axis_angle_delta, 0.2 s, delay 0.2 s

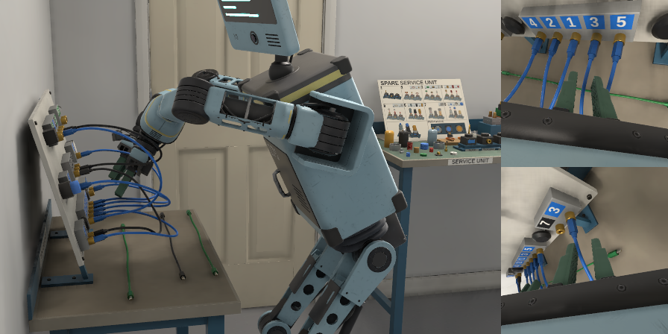R 563 -261 153, 58 39 -72, -25 -76 -61, 21. L 555 -45 164, 53 34 -78, -2 -91 -41, 21. Base. Camera 611 1815 674, -22 -95 -23, -97 22 1

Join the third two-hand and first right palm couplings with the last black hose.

right position: -4.6 -2.5 -1.7; rotation: -0.44 0.25 -0.86 16.7
left position: -7.9 1.7 -0.3; rotation: -0.07 -0.29 0.96 16.8
base: 0.0 0.0 0.0
